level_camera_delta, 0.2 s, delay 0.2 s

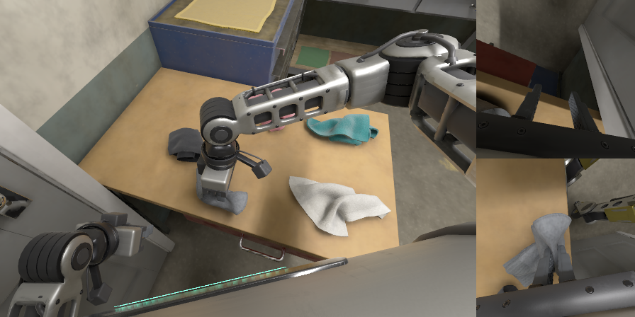R -37 461 198, -3 98 -17, -20 -18 -96, 9. L -236 504 128, 4 91 41, -100 0 9, 46. Base. Head -12 57. Camera 1338, 0 84 54, 100 0 0

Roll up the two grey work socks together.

R491505507483486508496 L500500500 B500500500 E501500
